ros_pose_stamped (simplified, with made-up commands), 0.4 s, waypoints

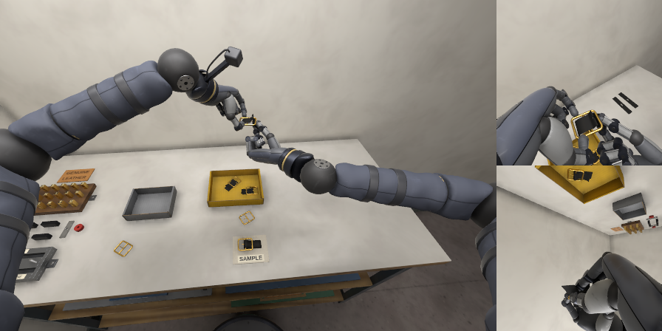R 579 -24 308, 87 30 39, 8 70 -71, 0, tips 15 39 125, 17 52 126, 6 45 65, -10 42 58, -21 41 53. L 589 12 317, -9 -46 -89, -99 14 2, 21, tips 18 -21 107, 17 -70 108, 7 -45 63, -10 -43 56, -22 -42 51. Base. Head 0 46. Camera 131 0 621, 69 0 -72, 0 -100 0
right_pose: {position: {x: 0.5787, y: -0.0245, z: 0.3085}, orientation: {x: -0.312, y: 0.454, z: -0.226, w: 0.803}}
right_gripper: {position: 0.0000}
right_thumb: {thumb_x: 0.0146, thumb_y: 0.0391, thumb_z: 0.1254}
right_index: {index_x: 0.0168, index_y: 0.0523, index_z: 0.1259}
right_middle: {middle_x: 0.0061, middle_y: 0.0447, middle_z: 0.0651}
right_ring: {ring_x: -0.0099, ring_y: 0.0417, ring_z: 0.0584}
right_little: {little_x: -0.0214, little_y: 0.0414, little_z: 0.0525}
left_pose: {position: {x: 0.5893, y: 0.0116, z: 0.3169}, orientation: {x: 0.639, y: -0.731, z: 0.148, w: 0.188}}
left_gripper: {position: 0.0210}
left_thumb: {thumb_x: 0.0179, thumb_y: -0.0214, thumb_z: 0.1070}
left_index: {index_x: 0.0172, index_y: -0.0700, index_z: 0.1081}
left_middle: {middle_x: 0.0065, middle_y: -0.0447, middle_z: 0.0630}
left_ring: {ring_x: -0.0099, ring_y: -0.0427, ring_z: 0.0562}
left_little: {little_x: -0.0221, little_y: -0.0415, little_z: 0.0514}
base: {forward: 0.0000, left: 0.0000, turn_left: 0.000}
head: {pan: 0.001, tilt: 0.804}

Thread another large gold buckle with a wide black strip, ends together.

right_pose: {position: {x: 0.5781, y: -0.0289, z: 0.3102}, orientation: {x: -0.403, y: 0.434, z: -0.272, w: 0.758}}
right_thumb: {thumb_x: 0.0154, thumb_y: 0.0500, thumb_z: 0.1223}
right_index: {index_x: 0.0177, index_y: 0.0440, index_z: 0.1237}
right_middle: {middle_x: 0.0061, middle_y: 0.0448, middle_z: 0.0651}
right_ring: {ring_x: -0.0100, ring_y: 0.0414, ring_z: 0.0587}
right_little: {little_x: -0.0211, little_y: 0.0410, little_z: 0.0531}
left_pose: {position: {x: 0.5893, y: 0.0117, z: 0.3170}, orientation: {x: 0.639, y: -0.731, z: 0.148, w: 0.188}}
left_gripper: {position: 0.0056}
left_thumb: {thumb_x: 0.0182, thumb_y: -0.0294, thumb_z: 0.1041}
left_index: {index_x: 0.0188, index_y: -0.0602, index_z: 0.1041}
left_middle: {middle_x: 0.0065, middle_y: -0.0447, middle_z: 0.0629}
left_ring: {ring_x: -0.0100, ring_y: -0.0428, ring_z: 0.0558}
left_little: {little_x: -0.0216, little_y: -0.0417, little_z: 0.0517}
head: {pan: 0.001, tilt: 0.798}
